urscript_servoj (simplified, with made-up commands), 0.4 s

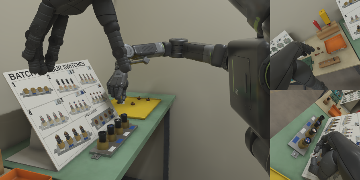R joints 108 52 -102 94 125 -60 -51, 500 -183 91, 0 0 -100, 11 99 0, 5, tips 18 32 107, 18 60 109, 6 45 63, -10 42 56, -22 42 51. L joints 107 71 -54 107 85 -102 33, 440 370 311, 0 0 -100, -100 0 0, 96, tips 15 12 123, 21 -106 124, 4 -106 125, -13 -107 122, -28 -104 102. Torso joints 213. Base. Camera 324 672 343, 13 -97 -22, -99 -13 -2
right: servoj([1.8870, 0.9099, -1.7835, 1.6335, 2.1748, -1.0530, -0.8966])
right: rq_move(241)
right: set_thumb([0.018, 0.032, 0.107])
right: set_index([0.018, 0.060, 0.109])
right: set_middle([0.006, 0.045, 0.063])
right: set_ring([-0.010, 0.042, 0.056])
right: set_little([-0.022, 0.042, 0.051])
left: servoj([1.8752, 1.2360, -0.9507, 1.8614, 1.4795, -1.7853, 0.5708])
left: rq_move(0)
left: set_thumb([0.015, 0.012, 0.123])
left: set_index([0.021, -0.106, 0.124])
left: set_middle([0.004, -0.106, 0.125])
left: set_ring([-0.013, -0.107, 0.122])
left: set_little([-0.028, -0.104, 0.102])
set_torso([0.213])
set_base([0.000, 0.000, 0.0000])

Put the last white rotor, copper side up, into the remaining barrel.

right: servoj([1.8268, 0.6106, -1.7148, 1.4555, 2.2490, -1.1589, -1.0720])
right: rq_move(255)
right: set_thumb([0.018, 0.036, 0.104])
right: set_index([0.019, 0.055, 0.106])
right: set_ring([-0.011, 0.042, 0.057])
right: set_little([-0.021, 0.041, 0.051])
left: servoj([1.8768, 1.2369, -0.9491, 1.8621, 1.4812, -1.7866, 0.5710])
set_base([0.000, 0.000, 0.0005])
